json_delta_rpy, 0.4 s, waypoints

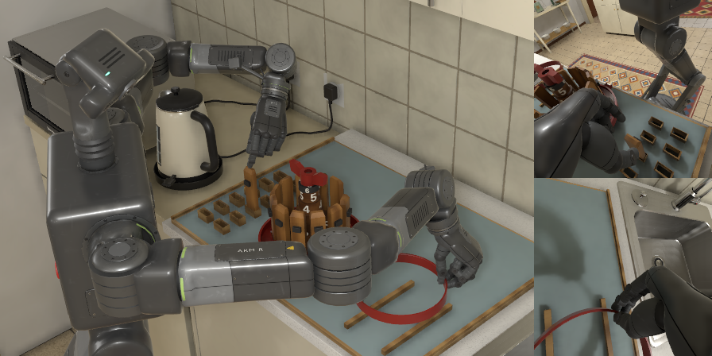R 598 -76 100, -29 8 -95, 93 -22 -30, 0, tips 14 39 124, 23 49 125, 6 52 125, -10 43 56, -22 42 51. L 306 373 171, -37 6 -93, 14 99 1, 27, tips 15 -17 124, 15 -76 126, 7 -43 74, -10 -41 66, -21 -39 59. Base. Camera 70 -1318 1186, 13 83 -53, 98 -20 -7

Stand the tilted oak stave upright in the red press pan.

{"right": {"position": {"x": -0.4, "y": 0.0, "z": 0.9}, "rotation": {"roll": 0.1, "pitch": 0.4, "yaw": 0.0}, "thumb": {"thumb_x": 8.9, "thumb_y": 40.0, "thumb_z": -25.0}, "index": {"index_x": -5.3, "index_y": -19.2, "index_z": -10.0}, "middle": {"middle_x": -2.0, "middle_y": -20.0, "middle_z": -13.0}, "ring": {"ring_x": -0.1, "ring_y": 0.2, "ring_z": -0.1}, "little": {"little_x": 0.6, "little_y": -0.4, "little_z": 0.3}}, "left": {"position": {"x": -1.9, "y": -0.2, "z": 2.7}, "rotation": {"roll": -1.4, "pitch": -9.1, "yaw": -15.2}, "grip": 0.29, "thumb": {"thumb_x": -0.1, "thumb_y": -0.2, "thumb_z": 0.0}, "index": {"index_x": 0.0, "index_y": -0.1, "index_z": 0.0}, "middle": {"middle_x": 0.0, "middle_y": -0.9, "middle_z": -0.6}, "ring": {"ring_x": 0.0, "ring_y": 0.0, "ring_z": 0.2}, "little": {"little_x": 0.3, "little_y": -0.2, "little_z": -0.6}}}
